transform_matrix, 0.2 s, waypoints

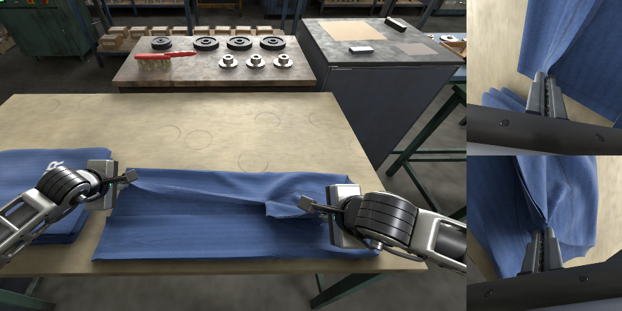R 353 -210 876, 47 0 -88, 88 -1 47, 3. L 460 302 842, 59 -1 -81, -81 1 -59, 3. Base. Head 0 49. Camera 118 0 1346, 66 0 -75, 0 -100 0
right matrix: 0.008 0.881 0.473 0.353 1.000 -0.007 -0.004 -0.210 0.000 0.474 -0.881 0.876; gripper: 0.003
left matrix: -0.009 -0.807 0.590 0.460 -1.000 0.007 -0.006 0.302 0.001 -0.590 -0.807 0.842; gripper: 0.003
base: 0.000 0.000 0.000
head: 0.000 0.850

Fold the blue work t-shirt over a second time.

right matrix: 0.008 0.880 0.474 0.359 1.000 -0.007 -0.004 -0.209 0.000 0.474 -0.880 0.883; gripper: 0.000
left matrix: -0.009 -0.806 0.591 0.461 -1.000 0.007 -0.005 0.302 0.000 -0.591 -0.807 0.842; gripper: 0.000
